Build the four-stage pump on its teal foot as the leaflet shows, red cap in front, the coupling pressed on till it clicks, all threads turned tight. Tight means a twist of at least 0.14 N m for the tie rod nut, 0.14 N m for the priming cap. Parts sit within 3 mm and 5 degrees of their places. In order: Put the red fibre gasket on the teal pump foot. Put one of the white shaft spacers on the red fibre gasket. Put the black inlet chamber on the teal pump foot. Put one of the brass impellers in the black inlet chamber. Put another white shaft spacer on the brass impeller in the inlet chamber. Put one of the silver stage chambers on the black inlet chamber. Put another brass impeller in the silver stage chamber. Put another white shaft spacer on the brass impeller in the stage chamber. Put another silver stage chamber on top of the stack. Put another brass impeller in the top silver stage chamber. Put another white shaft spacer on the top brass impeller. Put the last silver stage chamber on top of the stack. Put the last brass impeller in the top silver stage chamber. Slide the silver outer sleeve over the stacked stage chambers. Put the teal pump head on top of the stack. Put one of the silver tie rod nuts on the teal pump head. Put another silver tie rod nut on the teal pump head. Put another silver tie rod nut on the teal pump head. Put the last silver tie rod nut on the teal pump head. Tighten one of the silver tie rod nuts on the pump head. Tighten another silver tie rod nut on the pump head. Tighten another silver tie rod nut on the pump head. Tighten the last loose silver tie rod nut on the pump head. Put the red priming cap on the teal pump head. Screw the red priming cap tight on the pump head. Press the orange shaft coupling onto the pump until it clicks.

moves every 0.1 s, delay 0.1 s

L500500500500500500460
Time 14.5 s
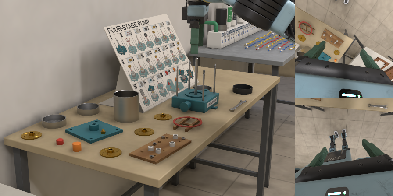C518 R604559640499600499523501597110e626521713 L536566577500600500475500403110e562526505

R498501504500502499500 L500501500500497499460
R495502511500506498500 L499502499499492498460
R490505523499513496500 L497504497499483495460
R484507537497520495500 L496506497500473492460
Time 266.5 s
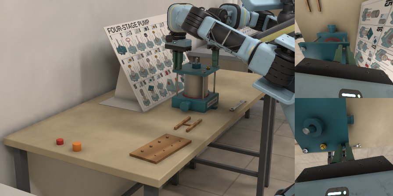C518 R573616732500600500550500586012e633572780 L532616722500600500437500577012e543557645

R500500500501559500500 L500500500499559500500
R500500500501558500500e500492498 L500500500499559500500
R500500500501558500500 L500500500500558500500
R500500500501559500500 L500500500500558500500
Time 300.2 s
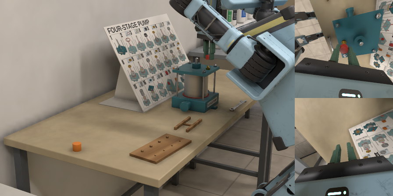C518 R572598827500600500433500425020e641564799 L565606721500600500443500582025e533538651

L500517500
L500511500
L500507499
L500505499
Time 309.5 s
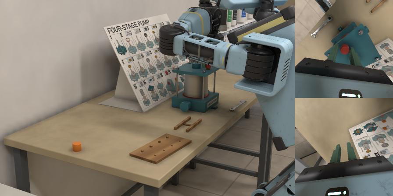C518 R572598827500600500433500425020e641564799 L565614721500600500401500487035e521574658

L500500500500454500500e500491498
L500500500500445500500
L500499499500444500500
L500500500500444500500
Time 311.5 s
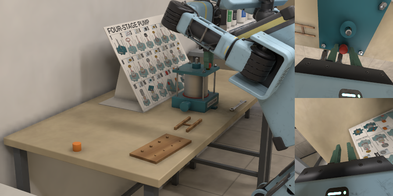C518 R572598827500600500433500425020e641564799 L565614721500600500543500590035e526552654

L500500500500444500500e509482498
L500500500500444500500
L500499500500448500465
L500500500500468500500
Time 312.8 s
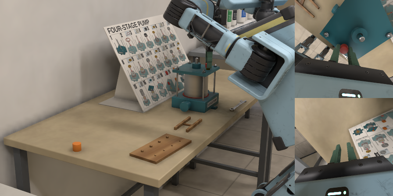C518 R572598827500600500433500425020e641564799 L565614720500600500498500600025e528548654

L499500501500556500500
L500500501500556500500
L500500502500557500500e497511503
L500500502500557500500
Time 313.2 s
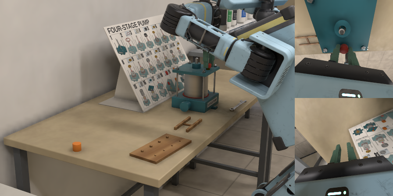C518 R572598827500600500433500425020e641564799 L565615720500600500581500559025e525555655

L500500502500556500500
L501500502500556499500
L501500502500557499500
L501500502501557500500
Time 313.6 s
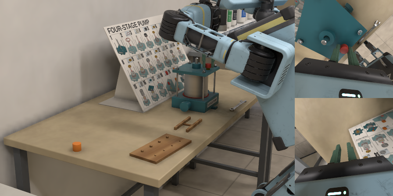C518 R572598827500600500433500425020e641564799 L565615720500600499599500487025e523561655

L502500502500556499500
L502500502500556499500e500509504
L502500502501557499500
L503500502500557499500
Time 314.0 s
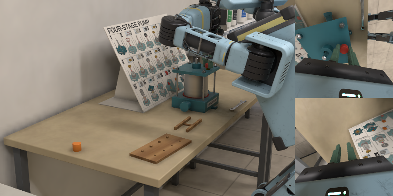C518 R572598827500600500433500425020e641564799 L565615720500600500555500416025e522566656

L503500501500557499500
L503500501500557499500
L503500501499557499500
L503500500499557499500e500507502
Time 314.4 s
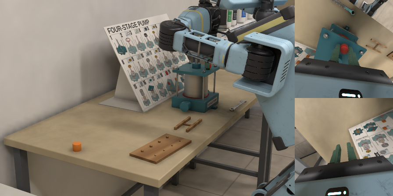C518 R572598827500600500433500425020e641564799 L564615721499600500461500408025e521570657

L503500500500556499500
L503500500499556499500
L502500499499553500510
L502500499499533500500
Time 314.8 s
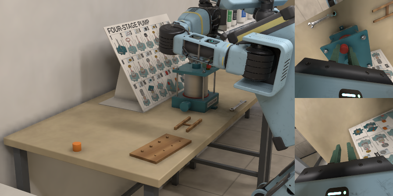C518 R572598827500600500433500425020e641564799 L565615721500600500405500468025e521573658

L502500500499512500500
hold
L500501500500496500500
L500500499500475500500
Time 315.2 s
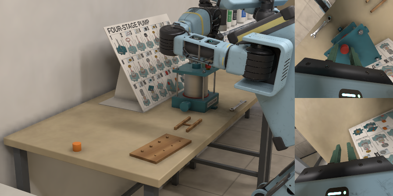C518 R572598827500600500433500425020e641564799 L565615721500600500401500487035e522574659

L500500500500454500500e500491498
L500500500500445500500
L500500500500444500500
L500500500500444500500
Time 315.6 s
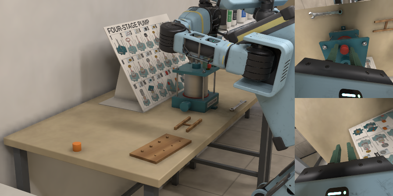C518 R572598827500600500433500425020e641564799 L565615721500600500431500428035e522572658

L500500500500444500500
L500499500500444500500
L500500500500443500500
L500500500500443501500e501488497
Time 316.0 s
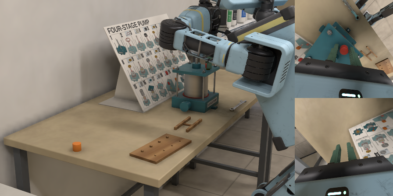C518 R572598827500600500433500425020e641564799 L565615721500600500499500400035e522569657

L500500500500444501500
L500500500500444500500
L500500500500444500500
L500499500500444500500e502488497
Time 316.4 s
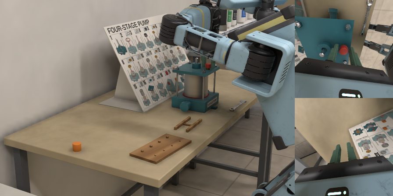C518 R572598827500600500433500425020e641564799 L565615721500600500582500443035e522565656

L500500500500443500500
L500500500500443501500
L500499500500444501500
L500500500500444500500e505485498
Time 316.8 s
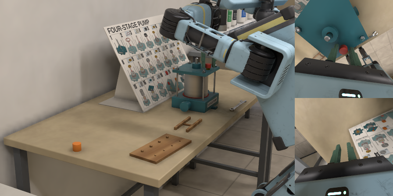C518 R572598827500600500433500425020e641564799 L565615721500600500597500526035e524559656

L500500500501444500500
L500500500500444500500
L500500500500443500500
L500500500500443500500
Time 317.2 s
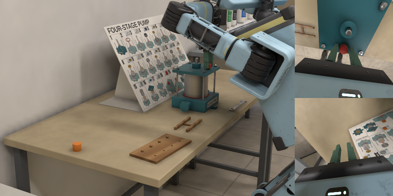C518 R572598827500600500433500425020e641564799 L565615721500600500543500590035e526553654

L500500500500444500500
L500499500500444500500e510482498
L500499500500448500465
L500500500500468500500
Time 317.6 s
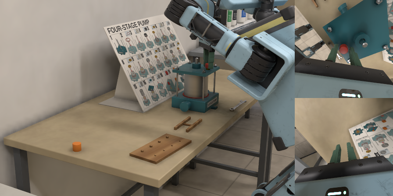C518 R572598827500600500433500425020e641564799 L565615721500600500460500592034e529546654

L500500500499489500500
hold
L500500500500500500500
hold
hold
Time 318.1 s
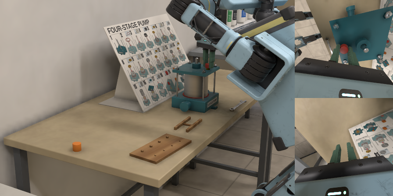C518 R572598827500600500433500425020e641564799 L565615721500600500443500582025e531544653

L500500500500524500500
L500500500500548500500
L500500500500556500500
L500500500500556500500
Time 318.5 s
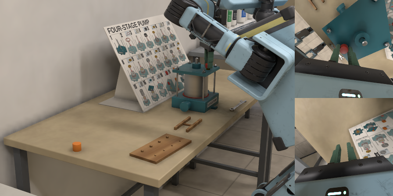C518 R572598827500600500433500425020e641564799 L565615720500600500476500597025e529547654

L500500501500556500500
L500500501500556500500
L500500501500557499500e495511501
L500500502500557499500
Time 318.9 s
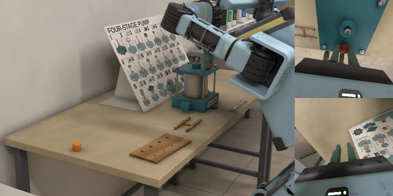C518 R572598827500600500433500425020e641564799 L565615720500600500566500575025e525554655

L500500502500556500500
L500501502500556500500
L501501502500557500500
L501501502500557500500
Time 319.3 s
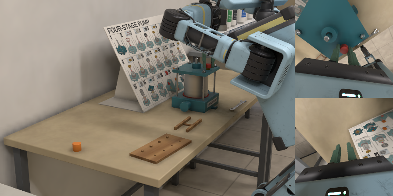C518 R572598827500600500433500425020e641564799 L565615720500600500600500498025e523560655

L501501502500556499500
L502501502500556499500
L502501502500557499500
L502501502500557499500
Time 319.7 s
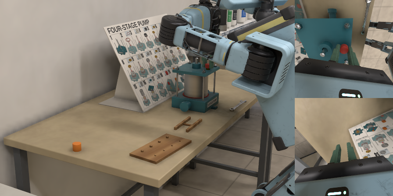C518 R572598827500600500433500425020e641564799 L565615720500600500563500423025e522565656

L502501502500556499500e500506502
L503501501500557499500
L503501501500557499500
L503501501499557499500
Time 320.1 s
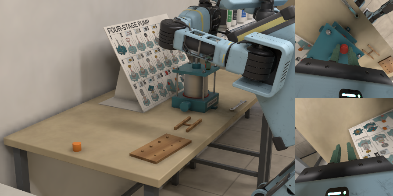C518 R572598827500600500433500425020e641564799 L565615720500600500483500402025e521569657

L502501501500558500500
L501501501500559500500
L501501501500558500500
L502501501500554499500
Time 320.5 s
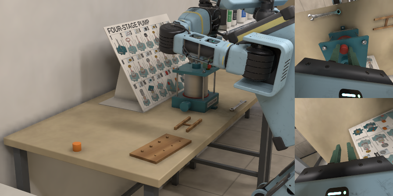C518 R572598827500600500433500425020e641564799 L565615720500600500420500440025e521573658

L502501500500535500500
L502500500500513500500
hold
hold
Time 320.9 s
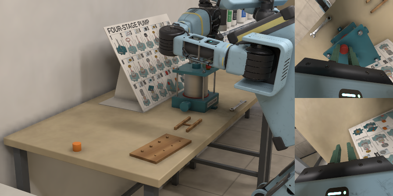C518 R572598827500600500433500425020e641564799 L565615721500600500401500486025e521575658

L501500500500501500510
hold
hold
hold
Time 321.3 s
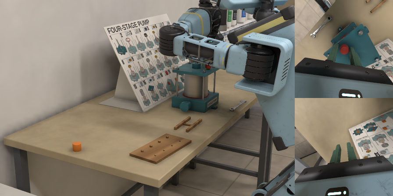C518 R572598827500600500433500425020e641564799 L565615721500600500401500487035e521575658

L500496500e500492498
L500489500e502481498
L497482498500499500509e500478495
L493478493500496500500e498483491
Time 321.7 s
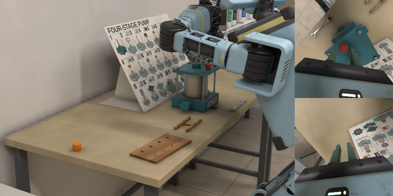C518 R572598827500600500433500425020e641564799 L565612720500600500401500487035e522571658

L485483484500491499500e490490481
L474497473500485499500e481499469
L464506465500481500500e476505458
L459510459500478500500e476507451
